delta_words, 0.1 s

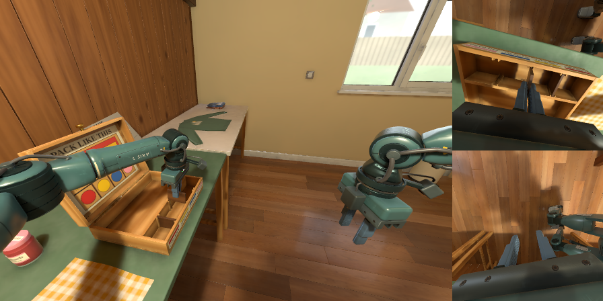R 288 334 248, -1 100 -1, 3 -1 -100, 36. L -176 408 450, -12 99 2, -21 0 -98, 5. Base. Camera 507, 0 46 89, 100 0 0

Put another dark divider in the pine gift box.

L right 2 down 2 tipright 1 close 5 B500500500
